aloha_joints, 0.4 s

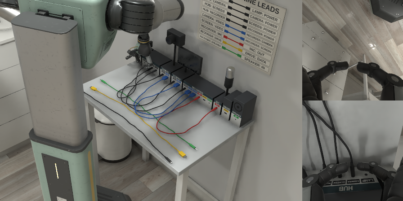R joints 73 9 -107 58 -63 -5 78, 585 -62 40, 2 2 -100, 46 89 3, 15, tips 0 -17 129, 23 102 130, 0 15 130, -23 102 129. L joints 60 72 -114 132 -64 -50 165, 224 368 62, 3 22 -98, -95 -30 -10, 14, tips 0 17 129, 23 -103 129, 0 -15 131, -23 -101 131. Torso joints 866. Base. Camera -1046 -684 1156, 75 26 -61, 35 -94 2
[1.048, 1.261, -1.991, 2.311, -1.109, -0.866, 2.876, 0.11, 0.000, 0.017, 0.129, 0.023, -0.103, 0.129, 0.000, -0.015, 0.131, -0.023, -0.101, 0.131, 1.280, 0.150, -1.864, 1.012, -1.099, -0.079, 1.365, 0.12, 0.000, -0.017, 0.129, 0.023, 0.102, 0.130, 0.000, 0.015, 0.130, -0.023, 0.102, 0.129, 0.866, 0.000, 0.000, 0.000]

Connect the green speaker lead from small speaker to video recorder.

[1.053, 1.248, -1.985, 2.311, -1.129, -0.861, 2.899, 0.11, 0.000, 0.017, 0.129, 0.023, -0.103, 0.128, 0.000, -0.015, 0.131, -0.023, -0.103, 0.128, 1.316, 0.331, -1.791, 1.453, -1.215, -0.261, 1.758, 0.12, 0.000, -0.017, 0.129, 0.023, 0.102, 0.130, 0.000, 0.016, 0.130, -0.023, 0.102, 0.130, 0.865, 0.000, 0.000, 0.000]
